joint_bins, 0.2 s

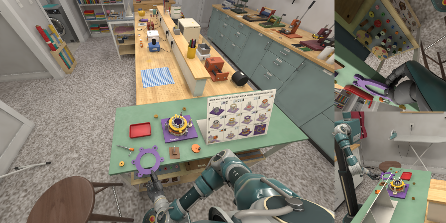R joints 33 20 -125 99 -41 -85 -60, 315 32 4, 96 25 13, 11 10 -99, 2, tips 15 40 124, 23 57 126, 7 58 125, -10 43 55, -22 42 50. Torso joints 874. Base. Head -10 50. Camera 128 -16 731, 63 -11 -77, -18 -98 0

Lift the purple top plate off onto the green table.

127 128 127 129 127 127 128 11 128 127 128 128 129 128 128 129 128 128 128 128 128 128 128 128 128 128 128 128 128
